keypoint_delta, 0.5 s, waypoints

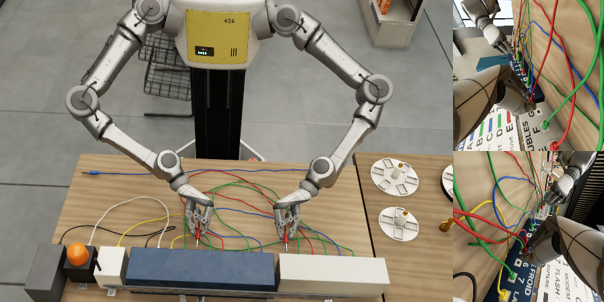R -57 1171 663, -3 56 -83, 100 0 -4, 1, tips 16 38 135, 18 62 136, 7 49 67, -11 46 60. L 213 1171 654, -3 56 -83, 100 0 -4, 1, tips 16 -38 135, 17 -62 137, 7 -48 68, -11 -47 60. Base. Camera 1246, 2 76 65, 100 -3 0

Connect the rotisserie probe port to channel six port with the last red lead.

R499525483505500499496500500t502516495i502484494m500500500r500499500 L499524484496499499505499499t502484495i502517494m500500500r500500500
